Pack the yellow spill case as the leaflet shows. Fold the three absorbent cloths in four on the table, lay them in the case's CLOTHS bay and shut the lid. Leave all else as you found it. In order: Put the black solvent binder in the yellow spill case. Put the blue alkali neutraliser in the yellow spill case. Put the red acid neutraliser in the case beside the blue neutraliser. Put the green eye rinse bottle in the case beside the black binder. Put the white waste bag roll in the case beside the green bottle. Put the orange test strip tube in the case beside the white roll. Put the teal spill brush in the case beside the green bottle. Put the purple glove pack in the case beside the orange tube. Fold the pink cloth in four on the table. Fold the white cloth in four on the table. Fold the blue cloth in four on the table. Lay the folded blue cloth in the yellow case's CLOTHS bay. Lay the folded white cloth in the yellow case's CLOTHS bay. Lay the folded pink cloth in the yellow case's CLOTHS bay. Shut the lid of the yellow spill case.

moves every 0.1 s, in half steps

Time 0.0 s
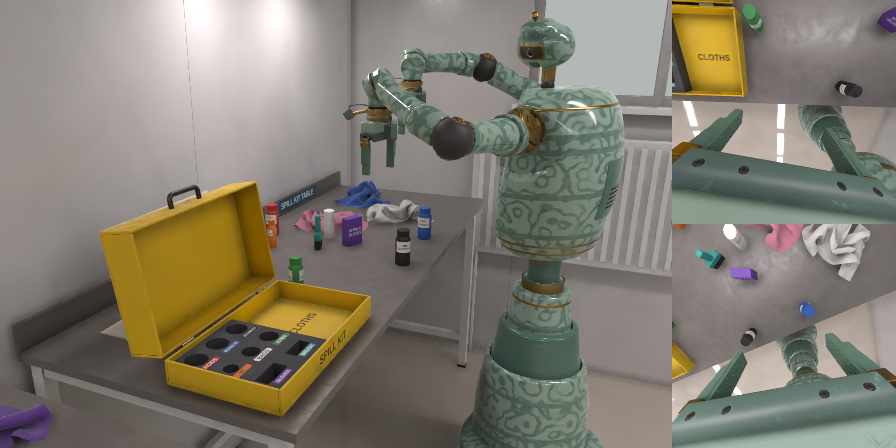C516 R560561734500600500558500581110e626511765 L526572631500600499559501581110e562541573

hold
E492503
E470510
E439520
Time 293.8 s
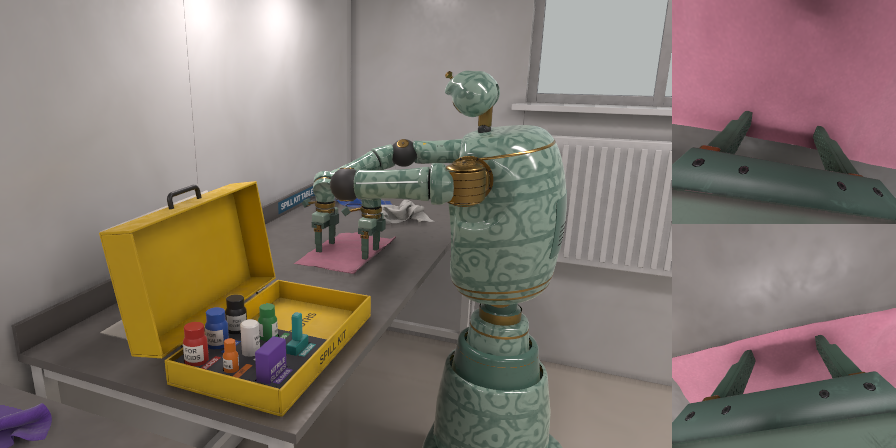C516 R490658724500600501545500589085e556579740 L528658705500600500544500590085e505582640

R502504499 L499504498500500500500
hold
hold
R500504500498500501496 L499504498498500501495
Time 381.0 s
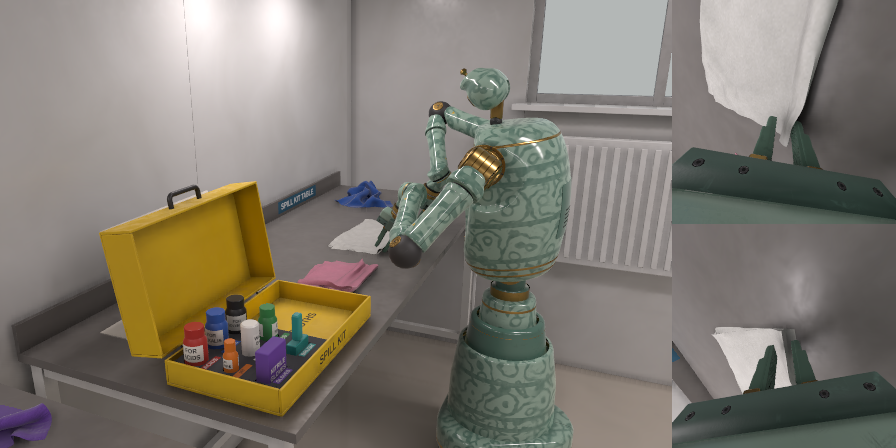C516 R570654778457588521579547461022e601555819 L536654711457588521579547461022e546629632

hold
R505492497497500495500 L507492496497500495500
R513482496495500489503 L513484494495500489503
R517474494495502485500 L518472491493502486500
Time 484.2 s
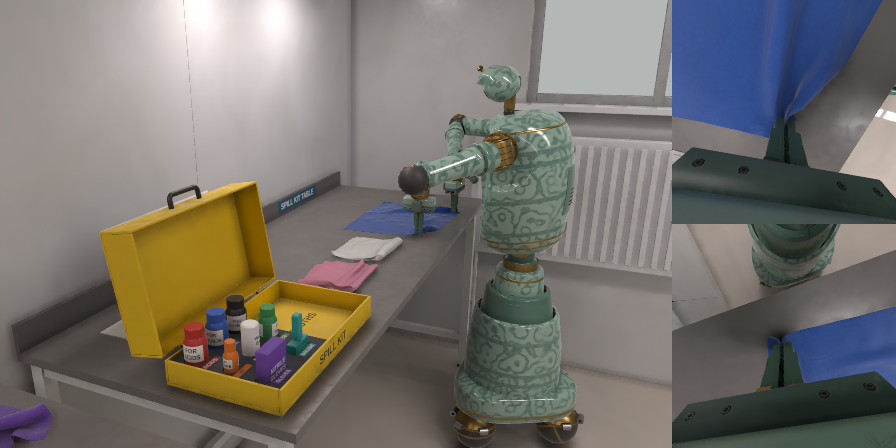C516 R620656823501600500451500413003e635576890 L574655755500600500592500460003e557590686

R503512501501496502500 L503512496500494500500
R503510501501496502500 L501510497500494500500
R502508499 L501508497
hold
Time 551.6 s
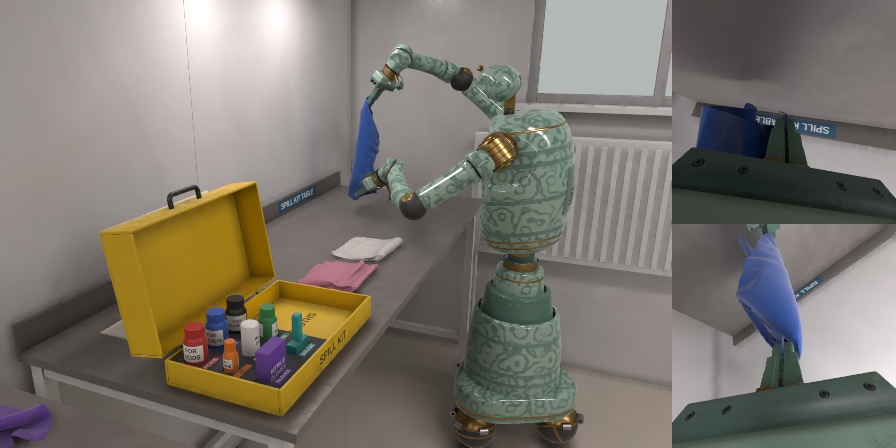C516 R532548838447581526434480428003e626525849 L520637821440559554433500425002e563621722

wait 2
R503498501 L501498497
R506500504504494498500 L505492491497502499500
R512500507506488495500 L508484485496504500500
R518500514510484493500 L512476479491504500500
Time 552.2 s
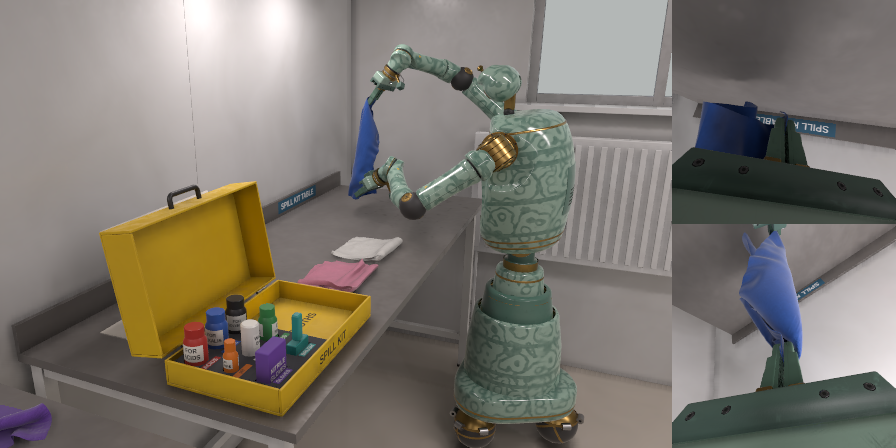C516 R534548839448581525437483425003e626525851 L521635820440560553432499426002e563620721

R521502516512480492500 L514472473488506499500e493490486
R524504517514476491500 L516470468488508499500
R527504518515474490500 L517468467487508500500
R527504518515474490500 L517466467487508500500
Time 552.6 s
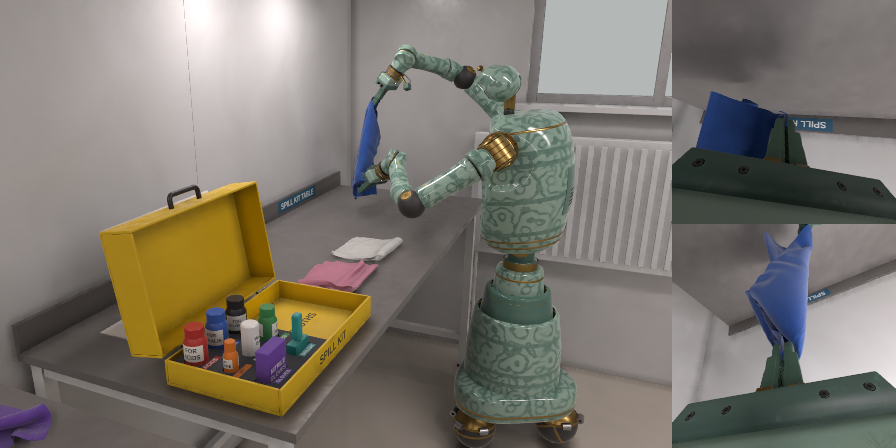C516 R538549842448582525450495414003e631524856 L524629813443565551429493430002e561617717

R525504519514474489500 L515466466487508500500
R525502519514474489500 L515466466488510499500
R525502519515474490500 L516464465488510499500
R528502520514474491500 L518466464487508500500
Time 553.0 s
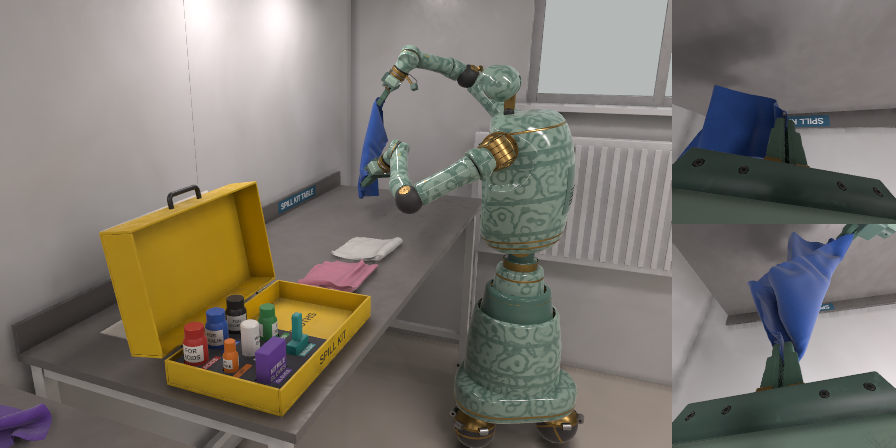C516 R543550846450583524468508406003e635523861 L528622806447569549424487436002e558612712

R528504520514474491500 L517466467486508498500
R525504519515474490500 L516466468486508498500
R525504519514476489500 L517466467487508500500
R527506518514476489500 L516462465487510500500
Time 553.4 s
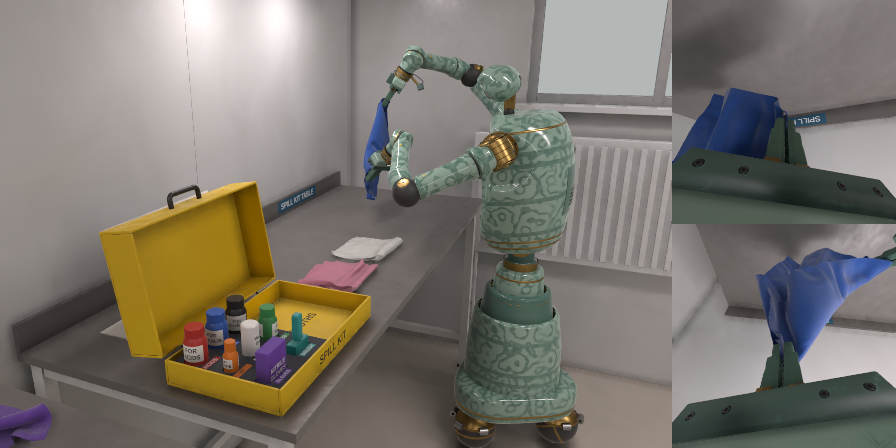C516 R549551851452584523488520403003e640523866 L531615798449574545421481442002e555605708

R528506515515474490500 L518460469487510500500
R528508515515472490500 L519458471484510499500
R527512514513474489500 L520458472484512499500
R528514511511474490500 L523454473484514499500
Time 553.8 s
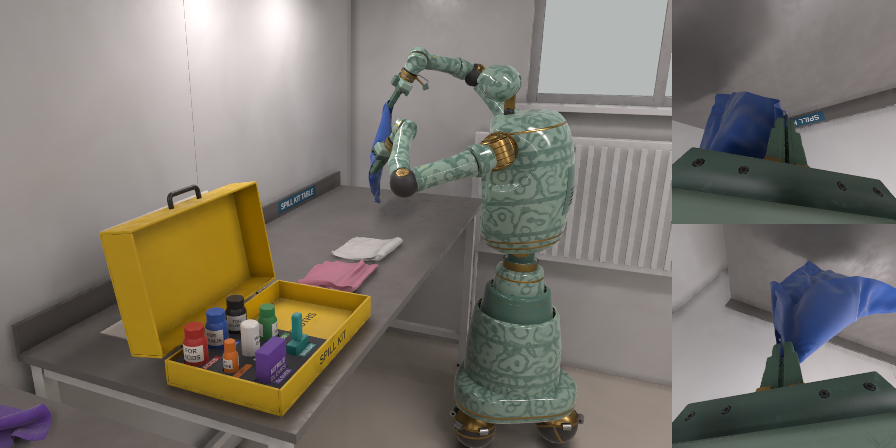C516 R554554854453585523509530405003e644523871 L535607792453578541416475451002e553596705

R529516508511472490500 L523452473485514501500
R531516509513472489500 L523450475483514502500
R529516510513474489500 L523452475482514500500
R529516510513472489500 L523450475484512499500
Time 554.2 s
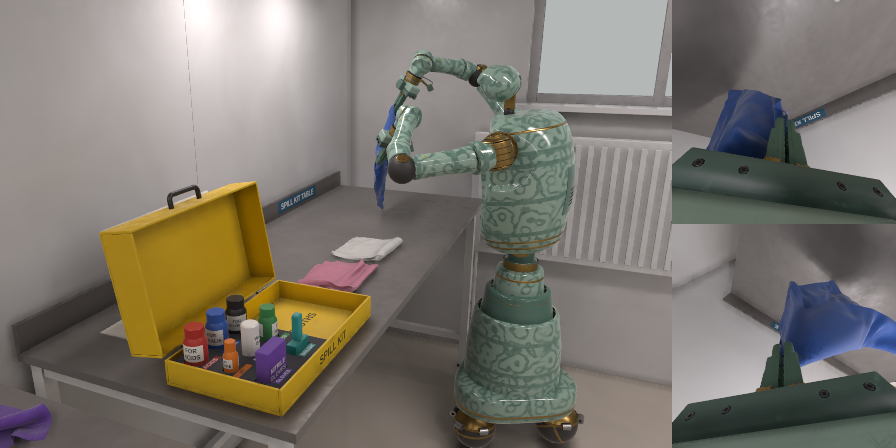C516 R561557856455587521531537412003e649524875 L540597786456583535412469464002e551584704

R529516508511472490500 L522452476485512501500
R529516510511474490500 L522450476485514501500
R529516510513474489500 L523450475484514499500
R529516510513472489500 L523450475482514500500
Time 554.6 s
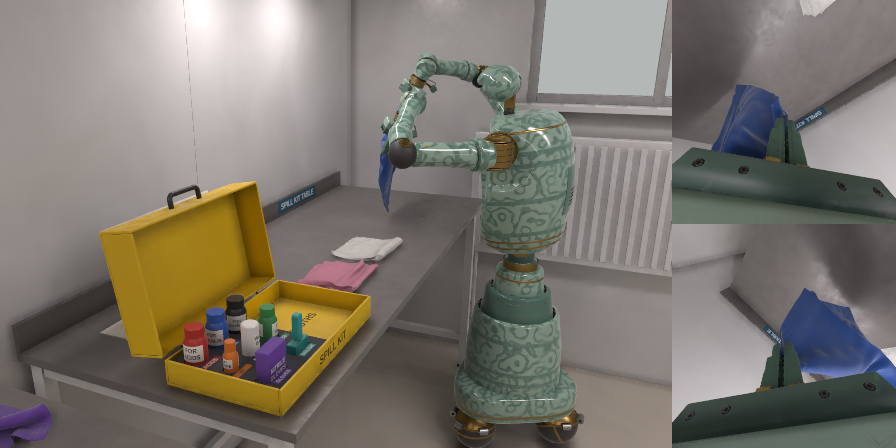C516 R567561859458588520551541424003e654525879 L544586781459586530409465476002e551571702

R529516510511472490500 L523452475483514502500
R529516510511472490500 L523450475485514501500
R529516508513474489500 L521452474484512499500
R526514507511476490500e508500503 L518456478487512500500e515444490
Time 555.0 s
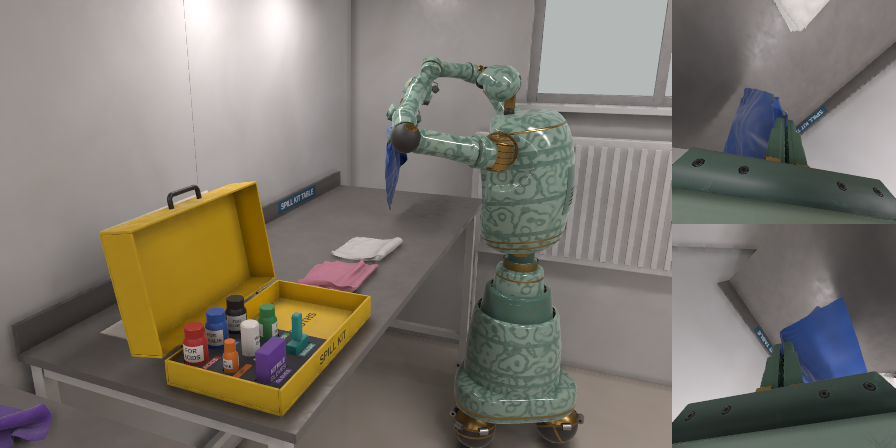C516 R573565861460590519568543441003e659526882 L549576776461589523408462490002e553559700

R521512507509480491500e516500506 L515464481489510501500e516448488
R519508506506486495500 L513472485491508500500e515460490
R513506505505490496500 L511480490493506499500e512470492
L506490495
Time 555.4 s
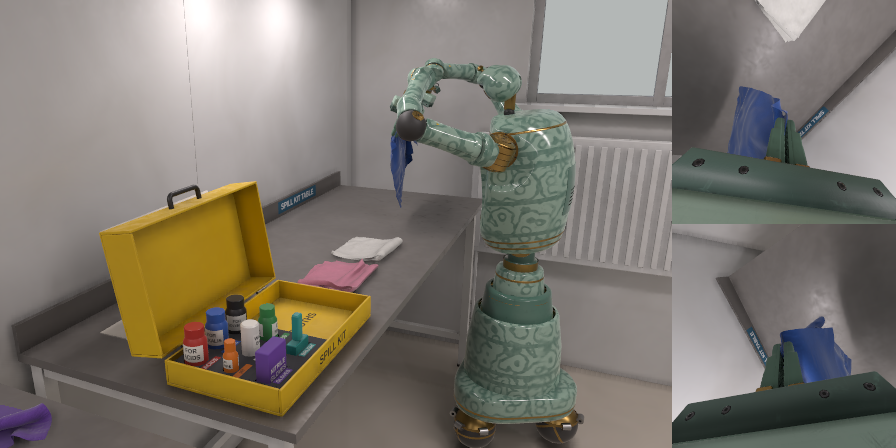C516 R577567862462591519577542451003e662526884 L552570773462591519408462498002e556550698

R502500499
hold
hold
hold
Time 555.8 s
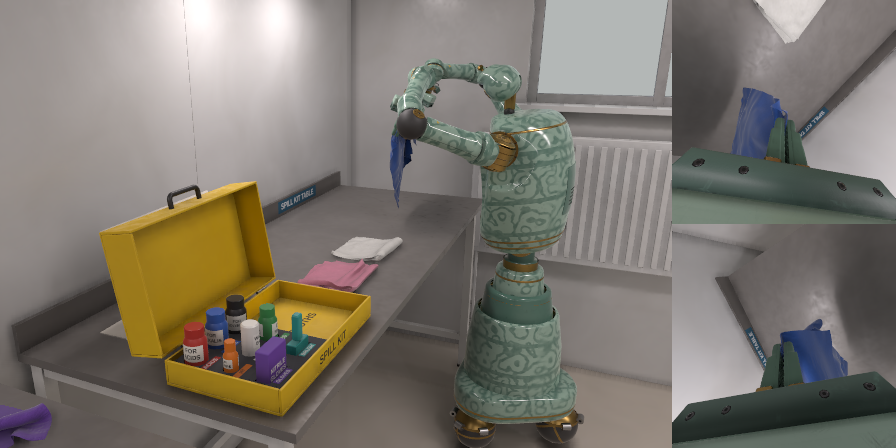C516 R577567862462591519577542452003e662526884 L552570772462591519408462498002e556550698

hold
hold
hold
hold
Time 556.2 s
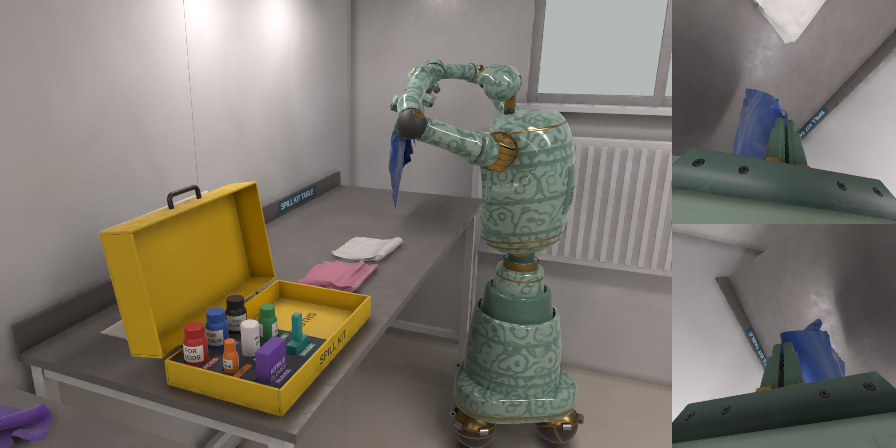C516 R577567862462591519577542452003e662526884 L552570772462591519408462498002e556550698

hold
hold
R502500499500498500500
hold
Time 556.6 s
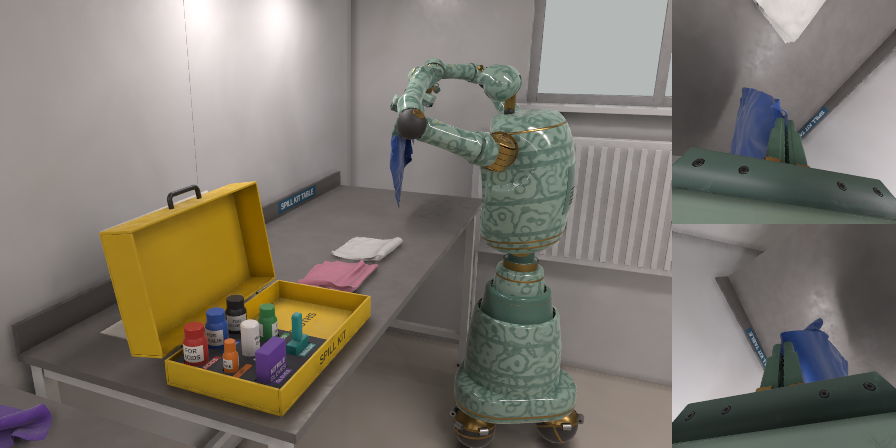C516 R577567862462591519577542452003e662526884 L552570772462591519408462498002e556550698

hold
R500498500
hold
hold
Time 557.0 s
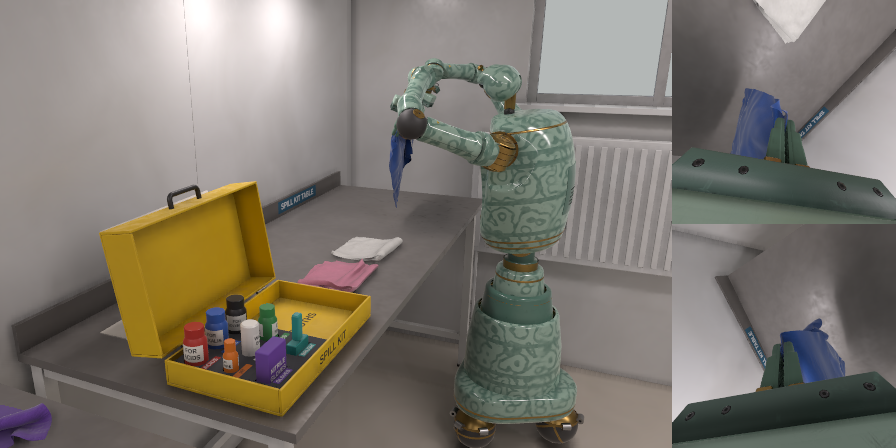C516 R577567862462591519577542452003e662526884 L552570772462591519408462498002e556550698

hold
hold
hold
hold
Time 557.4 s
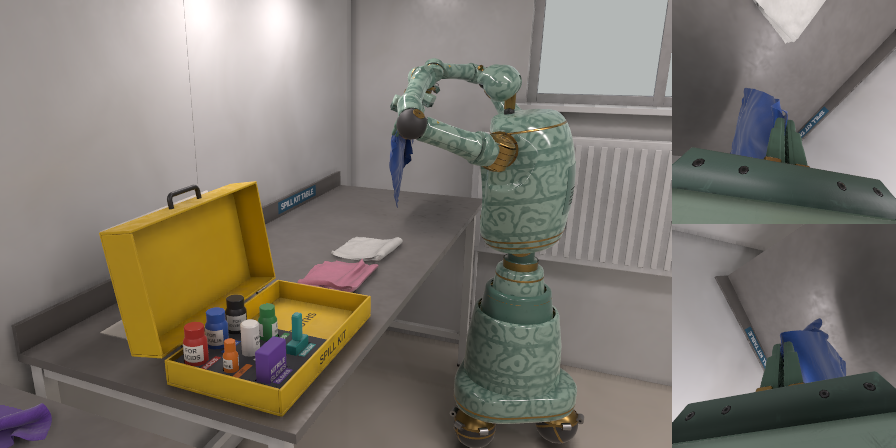C516 R577567862462591519577542452003e662526884 L552570772462591519408462498002e556550698

hold
hold
R502500499 L500500500
R500510500 L500510500
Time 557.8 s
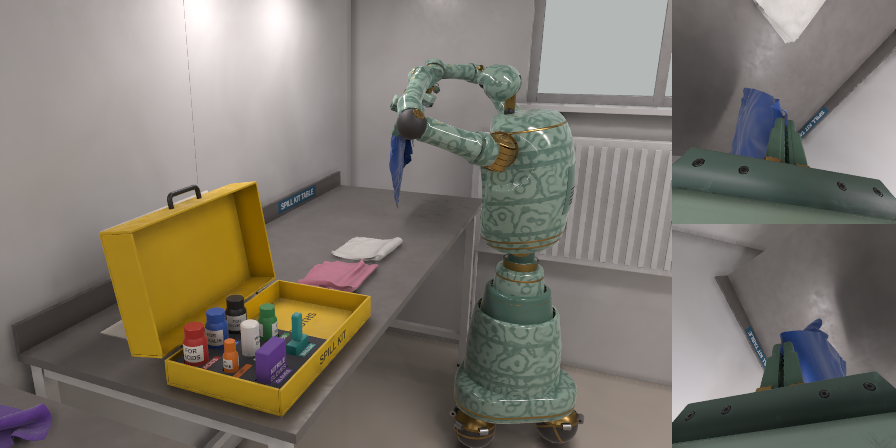C516 R577567862462591519577542452003e662526884 L552570772462591519408462498002e556550698

R496524502 L498524501
R495538503 L495538503
R495546503 L493548504
R493552504 L493552504
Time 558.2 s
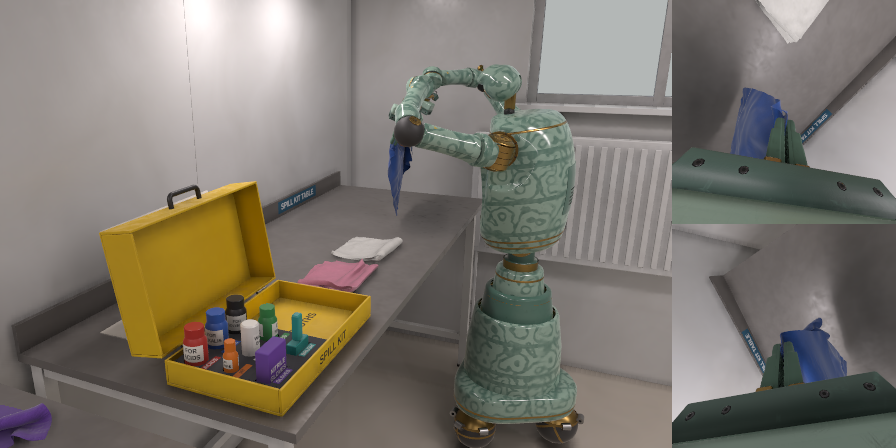C516 R575576863462591519577542452003e660529886 L550579773462591519408462498002e555555698

R490552507 L489552505499500503500
R479544512501500502500 L480544510
R468532516502500504500 L469534515
R459524520 L459524520
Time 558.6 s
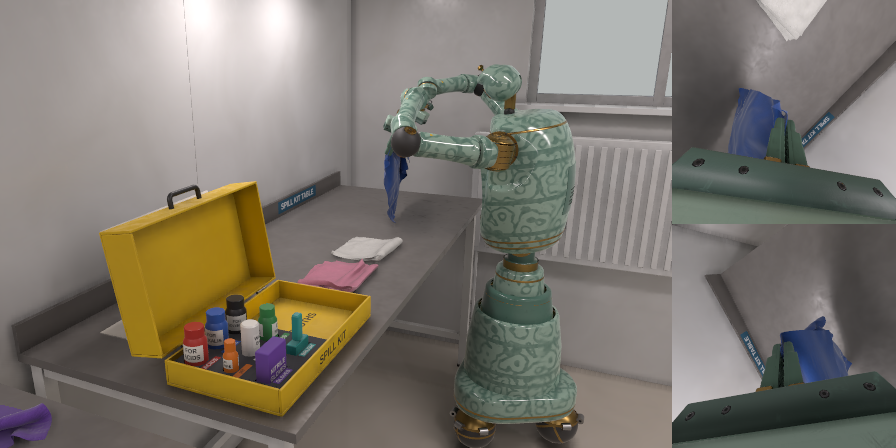C516 R570585865461590519577543453003e656534888 L545588776462591518408461498002e552563699

R454518520502500504500 L452520521
R453520523 L452520521500500500500
R457524521502500504500 L456522519
R460532517 L461526517502498499500
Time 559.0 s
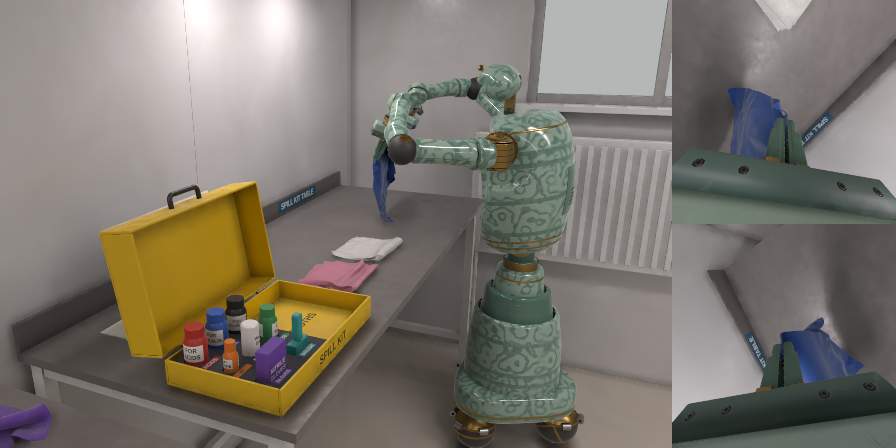C516 R560591870460589520576545453003e649537887 L535593780462591518407462498002e551570703

R462538514 L465532515
R466540512501500502500 L466536512502498499500
R467542514 L468538511501496497500
R466544512 L468536511
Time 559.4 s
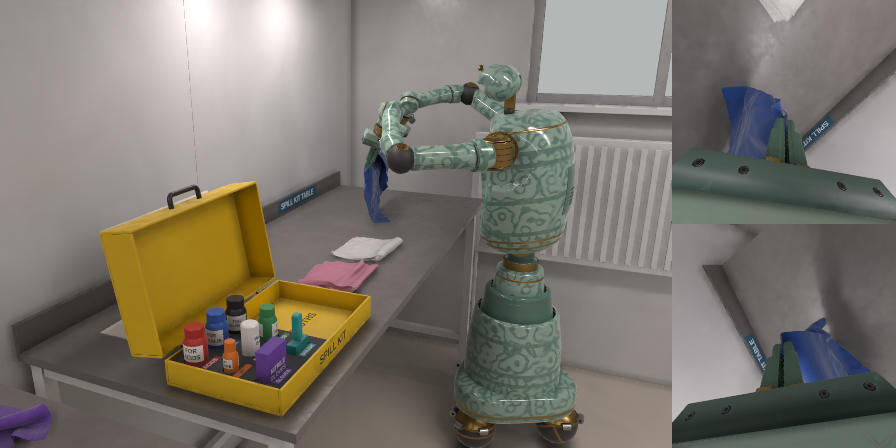C516 R552600873459589520576545453003e643543886 L528601783464592518407464496002e550578706

R466544512501500502500 L468536511500498500500
R468544511 L468538511501496497500
R469544513 L469538513
R467544514 L468536511501498497500
